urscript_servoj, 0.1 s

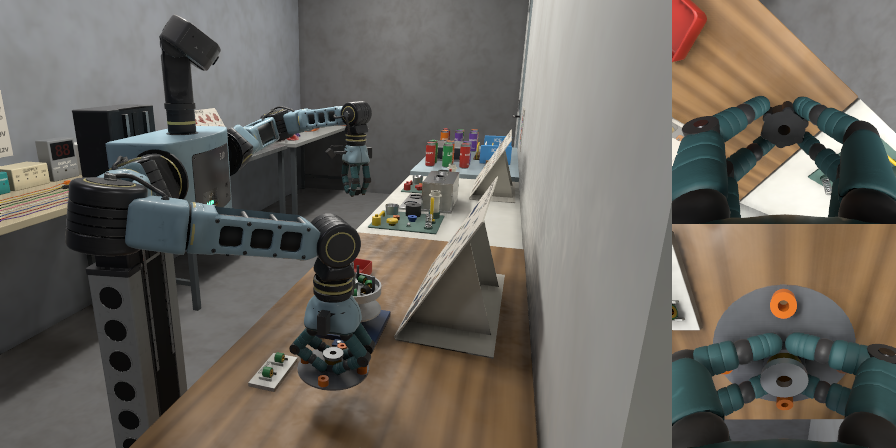R joints 111 71 -121 102 -86 78 -142, 455 -371 61, 0 0 -100, 99 -16 0, 2, tips 19 -9 107, 19 9 107, -19 13 108, -19 -12 108. L joints 138 81 -125 114 -78 99 151, 397 367 183, 0 0 -100, -49 87 0, 18, tips 19 15 129, 19 -20 131, -19 -15 129, -19 20 131. Torso joints 644. Base. Camera 570 -1043 517, -15 94 -30, 99 16 0
servoj([1.9440, 1.2473, -2.1063, 1.7836, -1.4924, 1.3697, -2.4844]) # right
rq_move(251) # right
set_thumb([0.019, -0.009, 0.107]) # right
set_index([0.019, 0.009, 0.107]) # right
set_middle([-0.019, 0.013, 0.108]) # right
set_ring([-0.019, -0.012, 0.108]) # right
servoj([2.4160, 1.4083, -2.1882, 1.9915, -1.3655, 1.7192, 2.6376]) # left
rq_move(213) # left
set_thumb([0.019, 0.015, 0.129]) # left
set_index([0.019, -0.020, 0.131]) # left
set_middle([-0.019, -0.015, 0.129]) # left
set_ring([-0.019, 0.020, 0.131]) # left
set_torso([0.644])
set_base([0.000, 0.000, 0.0000])

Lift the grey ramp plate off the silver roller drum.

servoj([1.9054, 1.2448, -2.1331, 1.7637, -1.5137, 1.3089, -2.4995]) # right
rq_move(255) # right
set_thumb([0.019, -0.007, 0.106]) # right
set_index([0.019, 0.004, 0.104]) # right
set_middle([-0.019, 0.007, 0.104]) # right
set_ring([-0.019, -0.006, 0.104]) # right
servoj([2.4159, 1.4095, -2.1885, 1.9925, -1.3663, 1.7192, 2.6376]) # left
rq_move(247) # left
set_thumb([0.019, 0.014, 0.129]) # left
set_index([0.020, -0.012, 0.128]) # left
set_middle([-0.018, -0.013, 0.128]) # left
set_ring([-0.018, 0.012, 0.128]) # left
set_base([0.000, 0.000, 0.0002])
